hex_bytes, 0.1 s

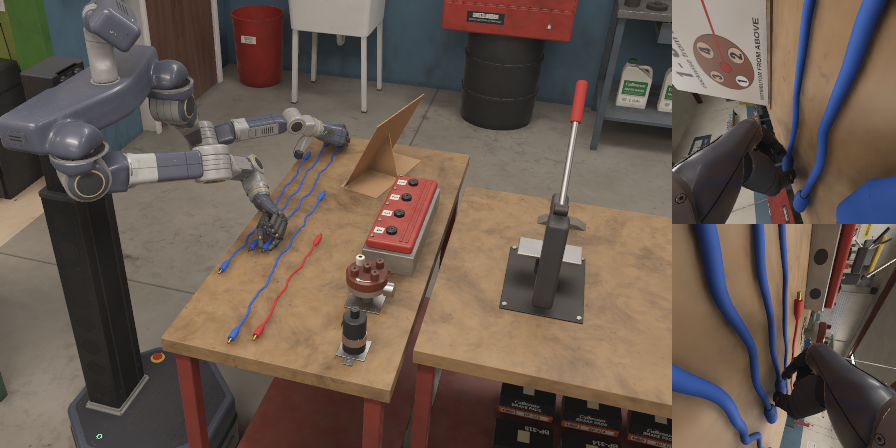R -181 1124 1646, -25 60 -76, 95 0 -31, 3, tips 14 34 124, 17 60 125, 6 44 70, -10 40 62, -21 40 56. L 26 1125 2276, 25 60 76, -95 0 31, 4, tips 15 -32 124, 16 -59 126, 6 -44 73, -10 -40 64, -21 -39 58. Base. Camera 1137, 0 54 84, 100 -1 0

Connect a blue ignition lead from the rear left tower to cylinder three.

800800800800800800FFF8008008008008008008008017E78038007E9800800800800800800800800800FFF8008008008008008008017FE7E98018017E78097FF7F0800800800
